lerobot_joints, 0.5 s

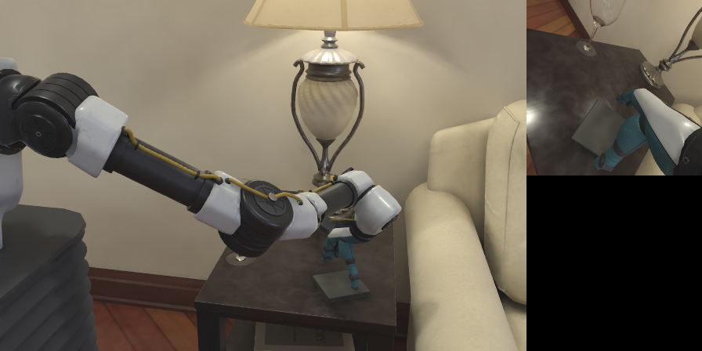R joints 24 56 60 88 -68 -66, 452 -582 43, 1 1 -100, 84 55 2, 96, tips 15 -18 119, 21 110 122, 4 113 121, -13 113 118, -28 110 98. Torso joints 209. Camera -635 -636 671, 92 19 -35, 21 -98 0
{"j1.pos": 24.0, "j2.pos": 56.1, "j3.pos": 59.6, "j4.pos": 87.9, "j5.pos": -68.1, "j6.pos": -65.7, "grip.pos": 100, "thumb_x.pos": 14.9, "thumb_y.pos": -18.3, "thumb_z.pos": 119.4, "index_x.pos": 21.0, "index_y.pos": 110.0, "index_z.pos": 122.4, "middle_x.pos": 4.0, "middle_y.pos": 112.6, "middle_z.pos": 121.5, "ring_x.pos": -12.6, "ring_y.pos": 112.6, "ring_z.pos": 118.4, "little_x.pos": -28.1, "little_y.pos": 110.2, "little_z.pos": 97.8, "t1.pos": 208.9}

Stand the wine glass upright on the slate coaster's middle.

{"j1.pos": 23.5, "j2.pos": 56.6, "j3.pos": 60.3, "j4.pos": 88.3, "j5.pos": -68.0, "j6.pos": -65.2, "grip.pos": 100, "thumb_x.pos": 14.9, "thumb_y.pos": -15.3, "thumb_z.pos": 122.4, "index_x.pos": 23.0, "index_y.pos": 108.8, "index_z.pos": 123.5, "middle_x.pos": 5.0, "middle_y.pos": 109.8, "middle_z.pos": 123.6, "ring_x.pos": -12.6, "ring_y.pos": 71.6, "ring_z.pos": 117.4, "little_x.pos": -27.1, "little_y.pos": 91.2, "little_z.pos": 105.9, "t1.pos": 208.8}
